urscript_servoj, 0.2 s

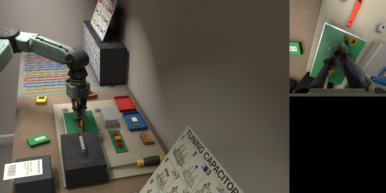R joints -74 104 84 125 -105 -87 17, 607 68 73, 0 0 -100, 93 37 0, 14. Torso joints 618. Base. Camera 473 -1078 750, 31 84 -45, 95 -31 7
servoj([-1.2985, 1.8120, 1.4590, 2.1783, -1.8355, -1.5230, 0.3008])
rq_move(226)
set_torso([0.618])
set_base([0.000, 0.000, 0.0000])

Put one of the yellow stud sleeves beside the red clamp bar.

servoj([-1.3012, 1.8271, 1.4181, 2.1658, -1.8708, -1.5501, 0.3067])
rq_move(235)
